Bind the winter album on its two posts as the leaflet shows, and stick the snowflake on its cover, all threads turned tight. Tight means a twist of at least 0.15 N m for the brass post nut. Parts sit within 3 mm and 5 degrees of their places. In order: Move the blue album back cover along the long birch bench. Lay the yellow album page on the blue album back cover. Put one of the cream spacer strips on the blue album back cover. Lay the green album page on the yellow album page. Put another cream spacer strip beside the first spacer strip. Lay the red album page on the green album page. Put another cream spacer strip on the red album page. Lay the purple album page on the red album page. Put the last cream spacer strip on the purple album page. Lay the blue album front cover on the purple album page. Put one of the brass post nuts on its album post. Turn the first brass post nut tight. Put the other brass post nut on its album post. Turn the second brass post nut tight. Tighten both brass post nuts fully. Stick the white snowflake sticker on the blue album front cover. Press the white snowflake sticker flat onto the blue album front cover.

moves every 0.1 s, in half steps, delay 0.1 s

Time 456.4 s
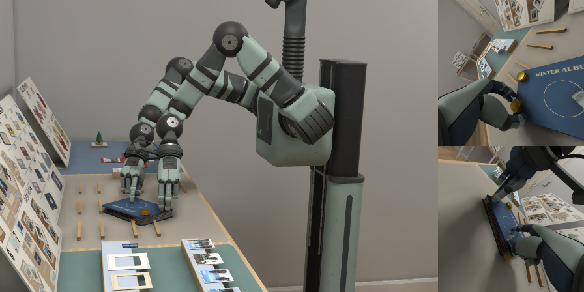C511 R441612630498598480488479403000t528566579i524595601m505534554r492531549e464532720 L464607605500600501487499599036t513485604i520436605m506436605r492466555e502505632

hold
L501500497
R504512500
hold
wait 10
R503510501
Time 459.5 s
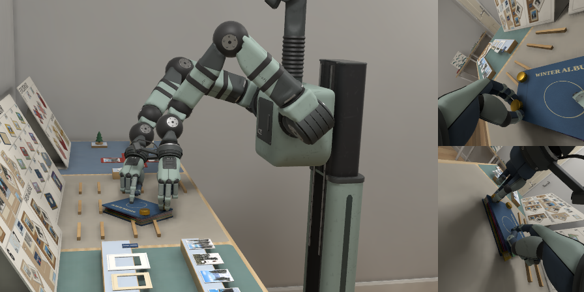C511 R441612630498598480488480403000t528566579i524594601m505534554r492531549e464532720 L464607605500600500487500599015t512475605i520447606m505447606r492466555e502504632

Lt501493498i499505499m500506498
Lt503478492i498512496m499513495r500500498
Lt505466484i497517493m499518491
Lt505465482i496516493m499518491r500500497
L500502500500512500500t505465482
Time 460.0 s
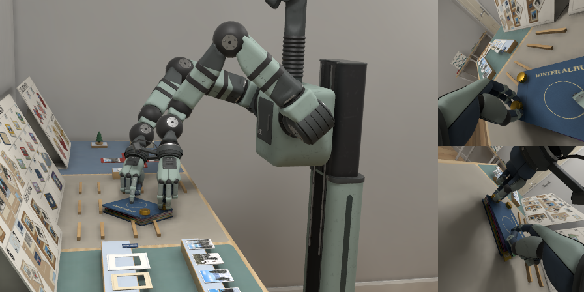C511 R441612630498598480488480403000t528566579i524595601m505534554r492531549e464532720 L464607605500600500487500599007t511472604i521451605m502454604r492466553e502505632

L499500498501528502500i496516493r500500498
L498500496501540502500t506468483r500500498
L495498494501544502500t504468484r500500498
L488500494500534504500t502467485i496516494m501516493r500500498
L487500495496516506500t501466484m500516493r500500498
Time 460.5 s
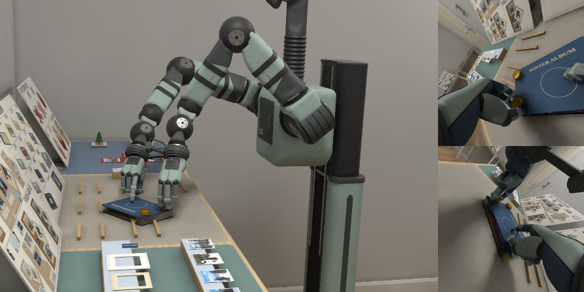C511 R441612630497598479488479403000t528566579i524594601m505534554r492531549e464532720 L466607605502600503517497598010t516475604i521450605m502453604r492466550e506501629

Lt501465483i495517493r500499498
R501514502 Lr500499498
L499502498500500500500t499471485i497517493m501512494
R502514499 Lt498472486r500499499
hold
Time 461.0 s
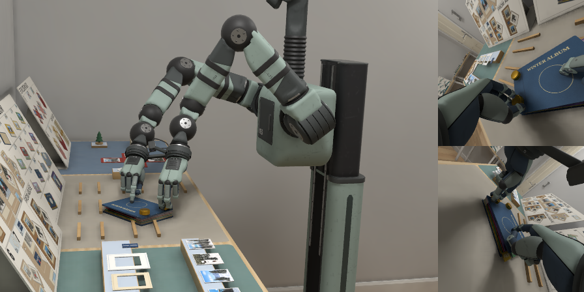C511 R441612630497598480488480403000t528566579i524595601m505534554r492531549e464532720 L466607606503600504519496598004t523470603i523449605m505457603r492465547e506501629

hold
Lt494469485i494518494
hold
Lt493476489i495513496m499503497r500500501
Lt490492497i496502499m500491501r500501504
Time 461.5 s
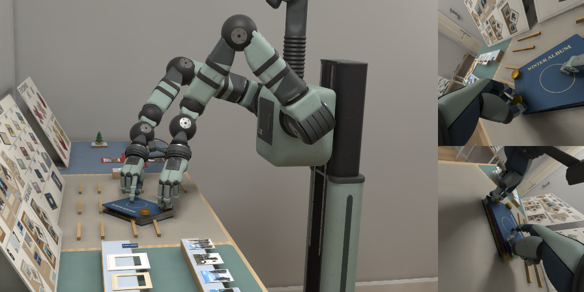C511 R441612630497598480488480403000t528566579i524596600m505534554r492531549e464532720 L466607605503600504519496598004t524471603i523449605m505460601r492464547e506501629

Lt489510501i499492501m500479504r500500506
Lt489511501i499489501m501478505r500502507
Lm501481504r500501504
Li499492500r500501503
Li499496500r500500501
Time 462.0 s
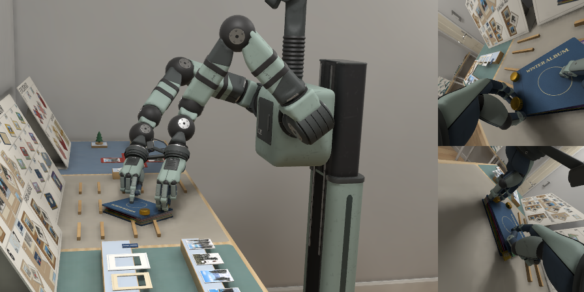C511 R441612630498598480488480403000t528566579i524595601m505534554r492531549e464532720 L465607605502600502519497598032t513483605i521439605m505438605r492466555e506501630

hold
hold
L501500497500498500500
L496500497497472504500
L491500495497440504500
L493500499498448501500
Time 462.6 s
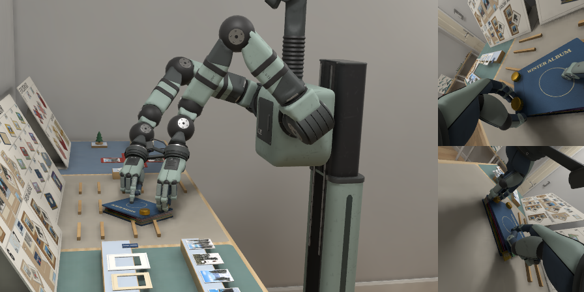C511 R441612630498598480488480403000t528566579i524594601m505534554r492531549e464532720 L465607605500600501505499600034t513484605i520437605m505437605r492466556e503503631

L497500499500476500500
R504512500
hold
hold
hold
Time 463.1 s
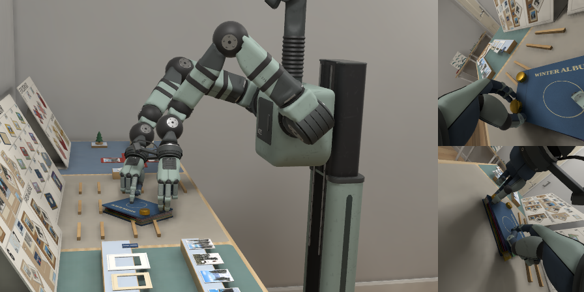C511 R441612630498598480488480403000t528566579i524594601m505534554r492531549e464532720 L464607605499600500488499599034t513484605i520437605m505437605r492466556e502505632

hold
R503510501
hold
R502512499
hold
hold
R504510500
R504512500
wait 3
Lt500495500i500503500m500503500
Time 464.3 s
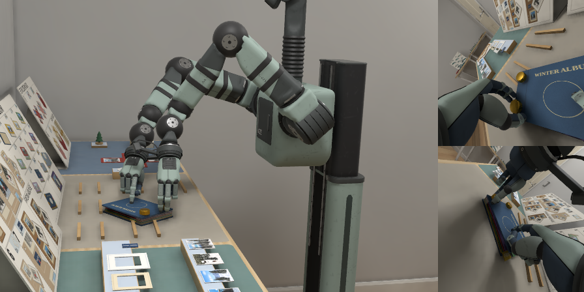C511 R441612630498598480488480403000t528566579i524595601m505534554r492531549e464532720 L464607605500600500488499599034t513484605i520437605m505437605r492466556e502505632

R503510501 Lt500492500i500506500m500507500
Lt500494500i500509500m500510500
Lt500495500i500509500m500505500
R504512498 Lt500496500i500504500m500505500
Lt500495500i500504500
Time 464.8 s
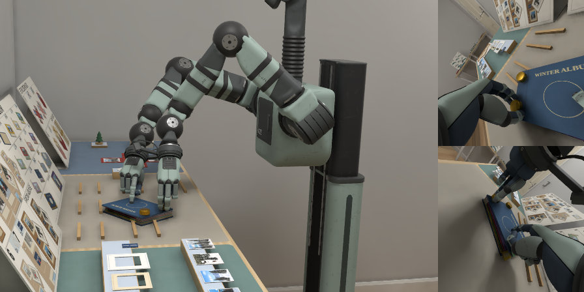C511 R441612630498598480488480403000t528566579i524594601m505534554r492531549e464532720 L464607605499600500488500599019t512477605i520446605m505445605r492466556e502505632

Lt500498500i499501500m500501500
Lt501493498i499504499m500504499r500500499
R503512501 Lt502489497i499507499m500506498r500500497
Lt502489497m500507498
Li499505499
Lt501489497i499505498r500500498
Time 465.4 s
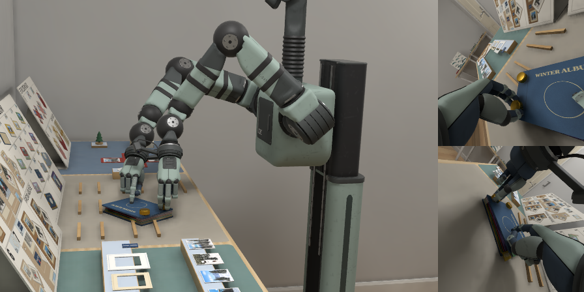C511 R441612630498598480488480403000t528566579i524595601m505534554r492531549e464532720 L464607605499600500488500599012t512474604i521450605m505449605r492466553e502505632

Lr500500498
Lr500500498
Lr500500498
Lr500500498
Lr500500498
Lt502489497r500499498
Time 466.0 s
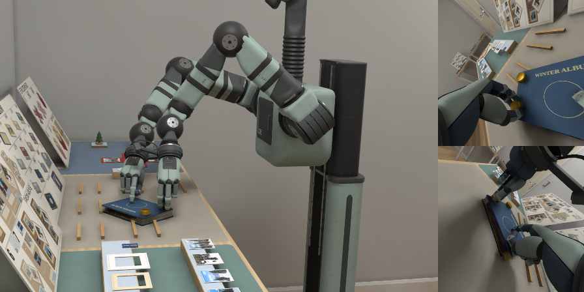C511 R441612630498598480488480403000t528566579i524595601m505534554r492531549e464532720 L464607605500600500488500599012t512475605i521451605m505449605r492466549e502505632

hold
Li498504499r500499499
Lt502490497r500499499
hold
Lr500499499
Lt502489497
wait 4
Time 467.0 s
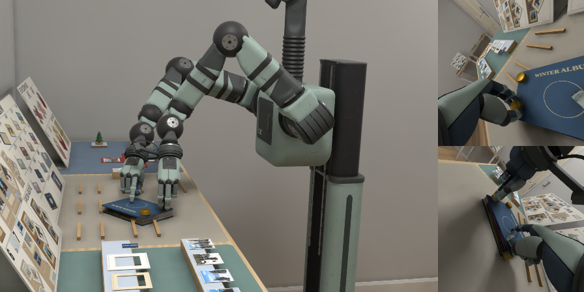C511 R441612630498598480488480403000t528566579i524594601m505534554r492531549e464532720 L464607605499600500488500599012t512475604i520451605m505450605r492464547e502505632

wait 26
R502514499 Li499504499
hold
hold
R504512500
hold
hold
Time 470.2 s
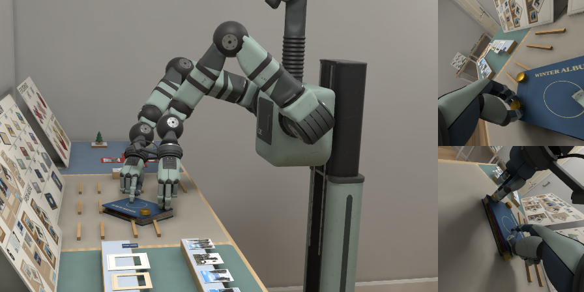C511 R441612630498598480488480403000t528566579i524595601m505534554r492531549e464532720 L464607605499600500488500599012t512475604i520450605m505449605r492464547e502505632

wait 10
Li499503499
Lt501494499i500499500m500500499r500501502
Lt501503499i500493500m501493500r500502505
Lt501509500i500489501m501489501r500501506
Lt501509500i499490500m501491501r500500506
Li500494500r500501505
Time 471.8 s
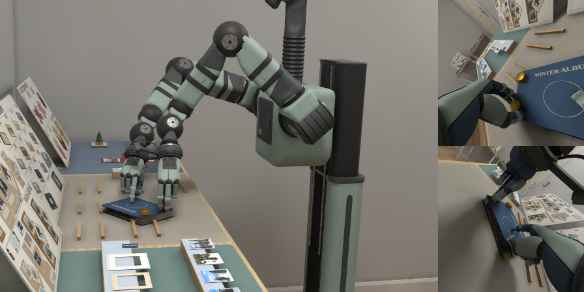C511 R441612630498598480488480403000t528566579i524595601m505534554r492531549e464532720 L464607605499600500488499599029t513481604i520440605m505440605r492465553e502505632

Lr500501503
Li500499500
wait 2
R503510501
R503500501
R504488505
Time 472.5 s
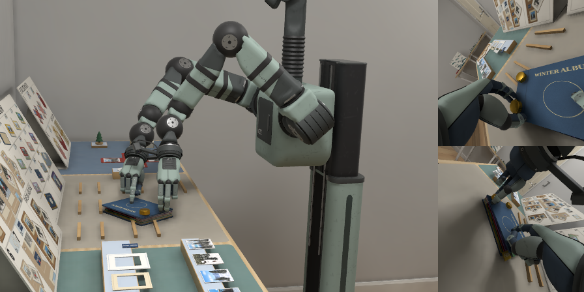C511 R441612630498598480488480403000t528566579i524594601m505534554r492531549e464532720 L464607605500600501488499599034t513484605i520437605m506438606r492466556e502505632

R509486520504500500500
R515488537
R520492550
R519496553
R512510539
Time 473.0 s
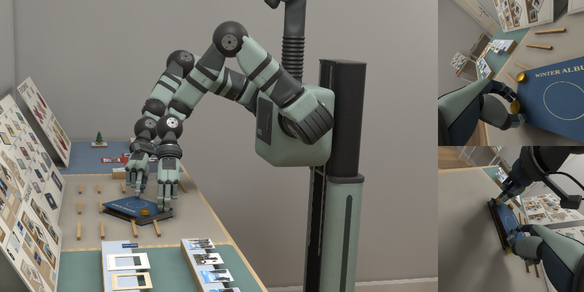C511 R444610639498598482488482402000t528566579i524592602m505534554r492531549e465526727 L464607605500600501488499599034t513484605i520438605m506438606r492466556e502504632

R507522519
R501524502
R497518495
hold
R498514496
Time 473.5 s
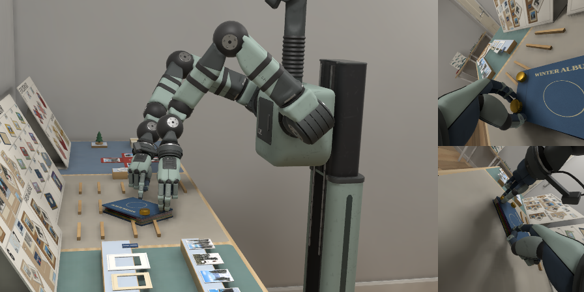C511 R445612641498598480488480403000t528566579i525593601m505534554r492531549e464528729 L464607605499600500488499599034t513484605i520438605m506438606r492466556e502505632

hold
hold
hold
hold
hold
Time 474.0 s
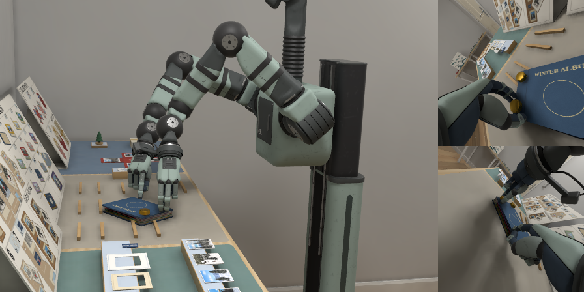C511 R444612641498598479488479403000t528566579i526594601m505534554r492531549e463528729 L464607605500600500488500599034t513484605i520438605m506438606r492466556e502505632

L503500496
hold
hold
hold
hold
hold
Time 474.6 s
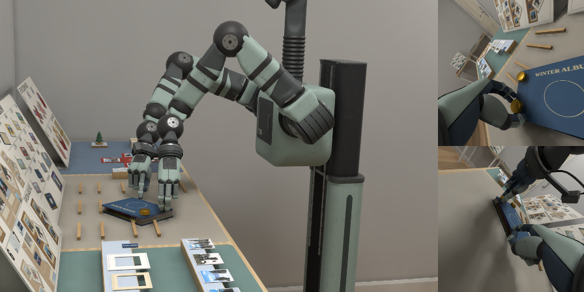C511 R444613641498598479488479403000t528566579i526593601m505534554r492531549e463528729 L464607605499600500488499599034t513484605i520438605m506438606r492466556e502505632

hold
hold
hold
hold
hold
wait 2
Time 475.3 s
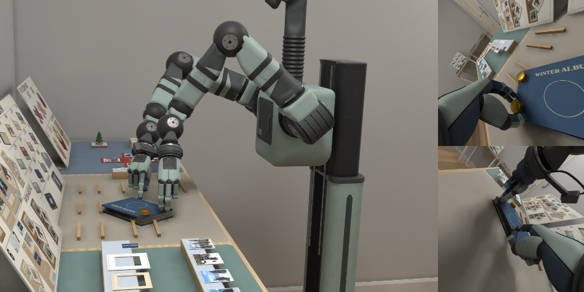C511 R444612641498598479488479403000t528566579i525593601m505534554r492531549e463528729 L464607605499600500488500599034t513484605i520438605m506438606r492466556e502505632

hold
hold
hold
hold
hold
hold
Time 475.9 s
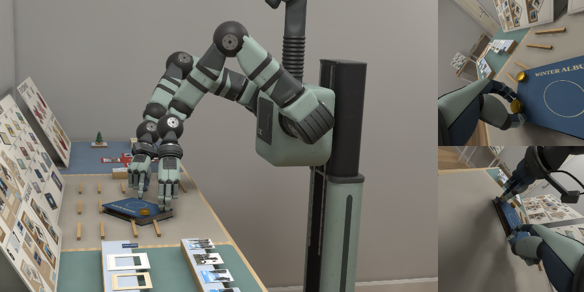C511 R444612642498598479488479403000t528566579i525593601m505534554r492531549e463528729 L464607605499600500488500599034t513484605i520438605m506438606r492466556e502505632

hold
hold
hold
hold
hold
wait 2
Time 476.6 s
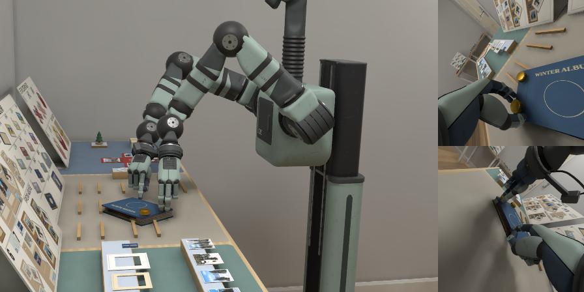C511 R444613641498598479488479403000t528566579i526593601m505534554r492531549e463528729 L464607605499600500488499599034t513484605i520438605m506438606r492466556e502505632

hold
hold
R505510502
R510512506
R509516505
R504514498
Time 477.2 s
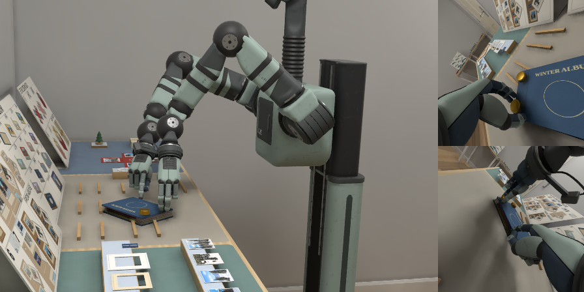C511 R445614643498598481488481403000t528566579i524593602m505534554r492531549e463528729 L464607605500600501488499599034t513484605i520438605m506438606r492466556e502505632

R502506499
hold
hold
hold
R501496502 L501498502
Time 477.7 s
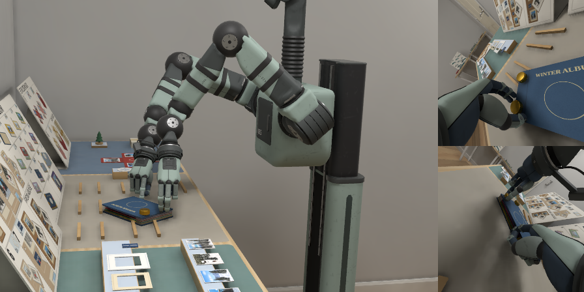C511 R445615642498598482488482402000t528566579i524592602m505534554r492531549e463529728 L464607605500600501488499599034t513484605i520437605m506438606r492466556e502504632

R501494502 L500498504499500498500t500498500i500501500m500502500
R503492501 Lt500494500i500505500m500506500
R503492501 L502500504t500491500i500508500m500509500
Li500510500m500506500
Li500505500
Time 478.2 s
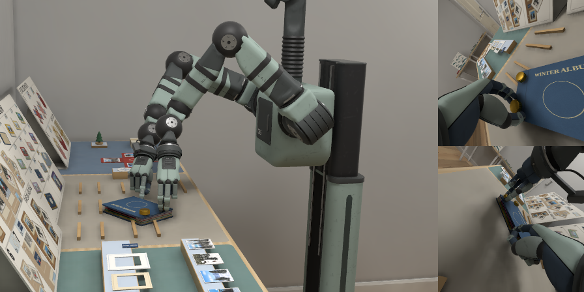C511 R445614642498598482488482402000t528566579i524592602m505534554r492531549e464528729 L464607605500600500488500599022t513478605i520443605m506443606r492466556e502505632

Lt500500499i500501500
Lt500493498i499502499m500506498r500500499
Lt501487496i499506498m499508497r500500497
Lt501485496m499509496
Lt501490497
L502498499500502500500t501490497i499506498r500500498
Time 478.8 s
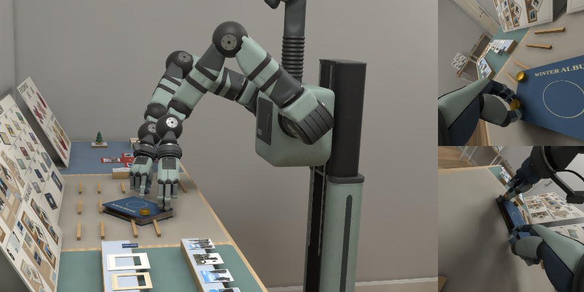C511 R445614642498598482488482402000t528566579i524592602m505534554r492531549e464528729 L464607605500600500488500599015t513474604i520446605m505446605r492466553e502505632

L503498501500518500500t501489496r500500498
L503500501498534501500t501487496r500500498
L501498502499542503500r500500498
L500498500501544502500i499507498r500500498
L500500500500544500500t500485496m500508497r500500498
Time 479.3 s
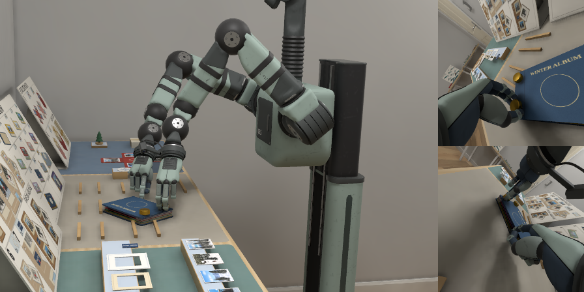C511 R445614642498598482488482402000t528566579i524592602m505534554r492531549e464528729 L464607605500600500512500599017t513475604i520446605m504446605r492466550e505502631

L500498500500544500500r500499498
L500498500500544500500t501484495
L502498499498540501500
L502498499498526501500t501483495r500499499
Lt501482494i499508498m501509497
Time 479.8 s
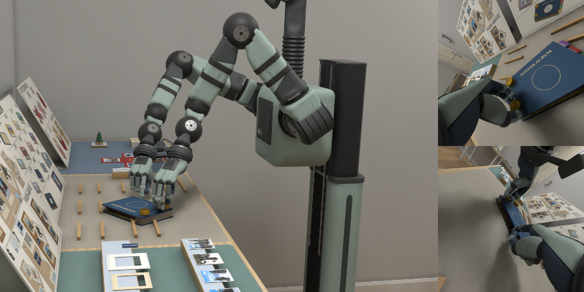C511 R445614642498598482488482402000t528566579i524592602m505534554r492531549e464528729 L464607605500600500548500588017t513476604i520446605m504446605r492465548e509499628

hold
Lm500508497r500499499
L501500502500504500500t501481493m499509496
L500500500500526500500t501480493i498509497
L500500500501548502500t501480493m500510496
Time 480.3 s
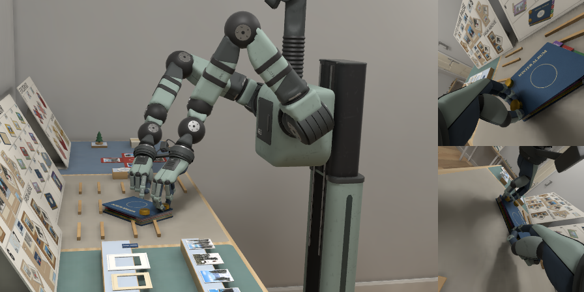C511 R445614642498598482488482402000t528566579i524592602m505534554r492531549e464528729 L464607605501600500553500585017t513476604i520446605m505446605r492464546e510498626

R502498499 L500498500501562502500
L500498500500564500500
L500498500500564500500
L500498500498566501500t501478492i499510497m500510496
L500500500500566500500t502479493m500510496
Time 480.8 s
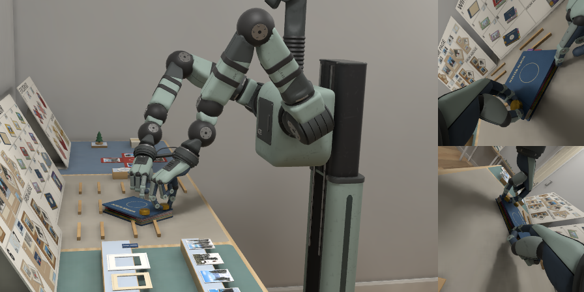C511 R446614642498598482488482402000t528566579i524592602m505534554r492531549e464528729 L464607605500600500590500545015t513476604i519448605m505448605r492464546e520497606

L500500500500564500500
L500498500501566502500i499508497
L500498500501566502500t501480493m500509497
L501500502500566500500t499477492
L502500504500566500500t496495500i499503500m502501500r500503509
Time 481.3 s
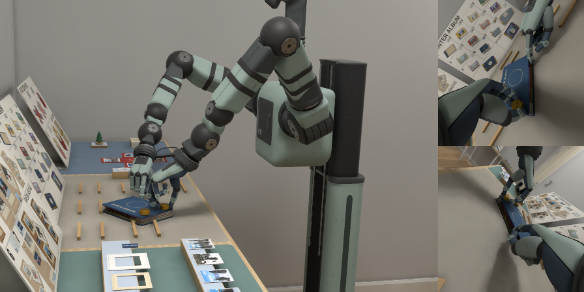C511 R446614642498598482488482402000t528566579i524592602m505534554r492531549e464528729 L464607605500600500599500488013t516474604i521448605m504450605r492464546e531503589

L502502504500566500500t497493498i499501500m501502499e503528470
L504504503499566498500t497483495i498507498m501506497r500501505
L502504504499566498500t496496499i499502500m501501500r500500503
L504502503499562498500t497488497i499506499m501504499r500499500
L504504503500548500500t497480493i498510497m500508496r500500498
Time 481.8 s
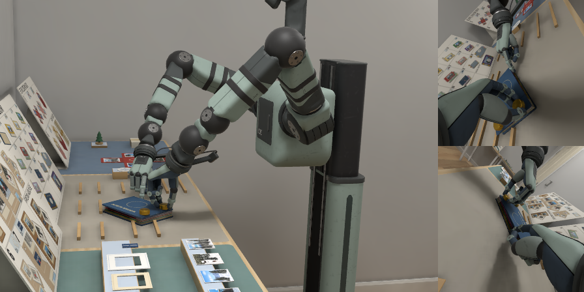C511 R445614642498598482488482402000t528566579i524592602m505534554r492531549e464528729 L463607605500600500572500431019t518478605i521445606m505448606r492466555e530508585

L504504503500532500500t498473491i498513496m500511495
L504504503499522498500t498475491
L504504503499522498500r500500498
L505510502499522498500r500500498
L504516500500524496500t499482493r500500498
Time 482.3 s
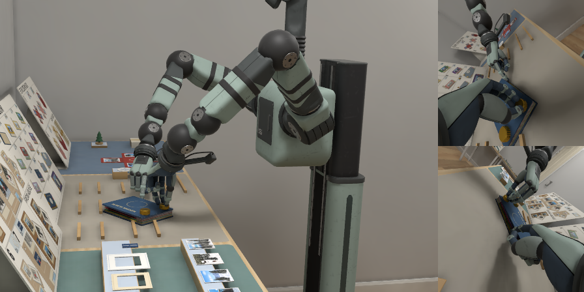C511 R446614642498598482488482402000t528566579i524592602m505534554r492531549e464528729 L463605605499600500555501416007t516470604i520449605m505451605r492466551e527509585

L504516500498538496500t499483493r500500498
L504518500498554496500t498483494i498508498m500507497r500500498
L506518499498562496500t498486495m500505498r500499498
L506520499498564496500t498489496i499507498m500504498
L508520498497564499500t497492498i500506499m500503499r500499499
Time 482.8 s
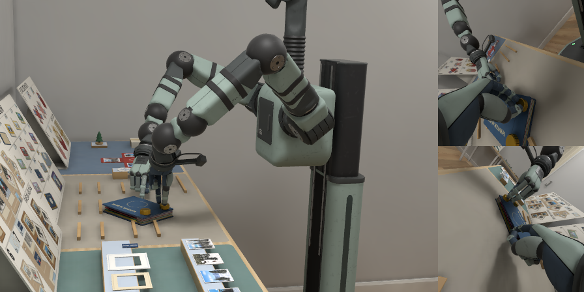C511 R446614642498598482488482402000t528566579i524592602m505534554r492531549e464528729 L463605605499600501515501401005t517469604i519449605m505452604r492465548e518513589

L508520498497562499500t497495498i500504499m500501499r500499499
L507518497498548496500t497496499
L502500499500490500500t497497499i500503499
Lm500501500r500500501
R504498498
